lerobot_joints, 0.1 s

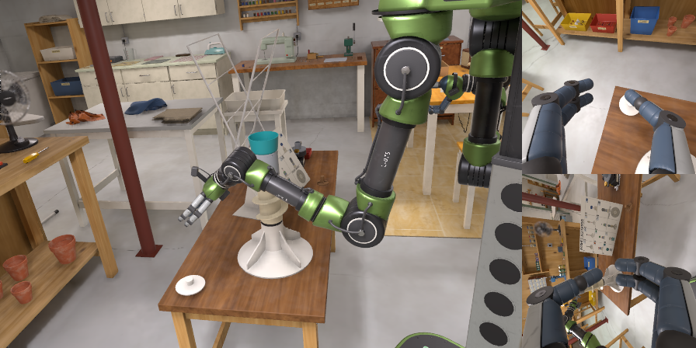R joints 75 -10 139 103 -99 118, 353 -376 439, 77 29 -56, -41 -44 -80, 16, tips 0 -17 130, 12 16 131, -12 16 131. L joints 25 7 111 16 -68 91, 587 491 297, 40 65 -65, 74 -65 -20, 44, tips 0 31 145, 12 -30 146, -12 -30 146. Torso joints 618. Base. Camera -331 969 852, 70 -58 -41, -67 -74 -10
{"right_j1.pos": 74.5, "right_j2.pos": -10.3, "right_j3.pos": 138.8, "right_j4.pos": 103.3, "right_j5.pos": -98.6, "right_j6.pos": 117.6, "right_grip.pos": 12, "right_thumb_x.pos": 0.0, "right_thumb_y.pos": -16.9, "right_thumb_z.pos": 129.8, "right_index_x.pos": 11.5, "right_index_y.pos": 15.9, "right_index_z.pos": 130.6, "right_middle_x.pos": -11.5, "right_middle_y.pos": 15.6, "right_middle_z.pos": 130.8, "left_j1.pos": 25.2, "left_j2.pos": 6.6, "left_j3.pos": 110.7, "left_j4.pos": 16.2, "left_j5.pos": -68.1, "left_j6.pos": 91.4, "left_grip.pos": 35, "left_thumb_x.pos": 0.0, "left_thumb_y.pos": 31.4, "left_thumb_z.pos": 145.1, "left_index_x.pos": 11.5, "left_index_y.pos": -29.9, "left_index_z.pos": 146.4, "left_middle_x.pos": -11.5, "left_middle_y.pos": -30.1, "left_middle_z.pos": 146.3, "t1.pos": 618.0, "forward.pos": 0.0, "left.pos": 0.0, "turn_left.pos": 0.0}

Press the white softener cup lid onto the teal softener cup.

{"right_j1.pos": 74.5, "right_j2.pos": -10.3, "right_j3.pos": 138.8, "right_j4.pos": 103.3, "right_j5.pos": -98.6, "right_j6.pos": 117.6, "right_grip.pos": 12, "right_thumb_x.pos": 0.0, "right_thumb_y.pos": -16.8, "right_thumb_z.pos": 129.9, "right_index_x.pos": 11.5, "right_index_y.pos": 16.1, "right_index_z.pos": 130.8, "right_middle_x.pos": -11.5, "right_middle_y.pos": 15.9, "right_middle_z.pos": 130.9, "left_j1.pos": 25.6, "left_j2.pos": 5.2, "left_j3.pos": 98.6, "left_j4.pos": 23.8, "left_j5.pos": -56.5, "left_j6.pos": 76.8, "left_grip.pos": 35, "left_thumb_x.pos": 0.0, "left_thumb_y.pos": 31.7, "left_thumb_z.pos": 145.1, "left_index_x.pos": 11.5, "left_index_y.pos": -30.2, "left_index_z.pos": 146.4, "left_middle_x.pos": -11.5, "left_middle_y.pos": -30.3, "left_middle_z.pos": 146.9, "t1.pos": 618.0, "forward.pos": 0.0, "left.pos": -0.1, "turn_left.pos": 0.0}
